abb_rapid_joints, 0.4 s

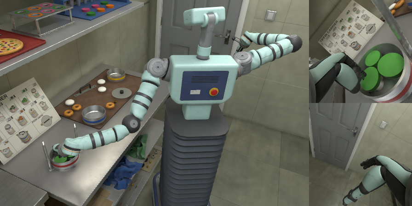R joints 103 103 -105 123 -133 63 -98, 456 -384 1169, 22 27 -94, 77 -63 0, 81, tips 13 -10 103, 18 89 104, 3 90 105. L joints -41 24 96 57 104 -78 -45, -230 723 924, 13 17 -98, -57 -79 -21, 0, tips 17 -38 67, 14 -40 105, 5 -37 62. Torso joints 360. Base. Camera -1141 364 1884, 81 -9 -57, -9 -100 4
T_ROB_R: MoveAbsJ [102.9,102.8,-105.1,122.7,-133.4,63.0,-98.1], vmax, fine, tool0;
T_ROB_R: g_MoveTo 80.6;
T_ROB_R: Set_thumb [12.6,-10.3,103.3];
T_ROB_R: Set_index [17.8,89.0,104.3];
T_ROB_R: Set_middle [3.4,89.6,105.3];
T_ROB_L: MoveAbsJ [-41.3,23.8,95.9,56.5,103.7,-77.9,-44.7], vmax, fine, tool0;
T_ROB_L: g_MoveTo 0.0;
T_ROB_L: Set_thumb [17.4,-37.6,67.3];
T_ROB_L: Set_index [14.4,-40.1,104.6];
T_ROB_L: Set_middle [5.3,-36.6,62.1];
Set_torso [359.9];
Set_base [0.0,0.0,0.0];

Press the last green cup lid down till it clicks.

T_ROB_R: MoveAbsJ [102.9,102.7,-105.1,122.7,-133.4,63.0,-98.1], vmax, fine, tool0;
T_ROB_L: MoveAbsJ [-41.5,24.1,94.0,61.0,104.7,-80.0,-41.5], vmax, fine, tool0;
T_ROB_L: Set_thumb [17.3,-37.6,67.2];
T_ROB_L: Set_index [13.7,-40.2,104.6];
T_ROB_L: Set_middle [5.2,-36.6,62.0];
Set_base [-0.1,0.0,0.0];
